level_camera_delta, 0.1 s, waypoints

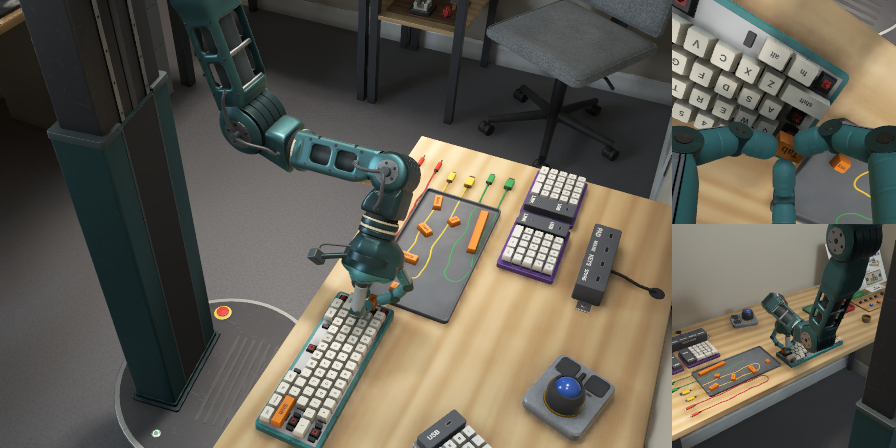R 57 939 797, 0 100 0, 45 0 89, 16, tips 0 -15 135, 15 9 137, -15 9 138. Base. Camera 1784, 0 69 73, 100 0 0

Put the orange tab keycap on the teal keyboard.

R501507500500501500485t500500500i496497497m503498498 B500500500
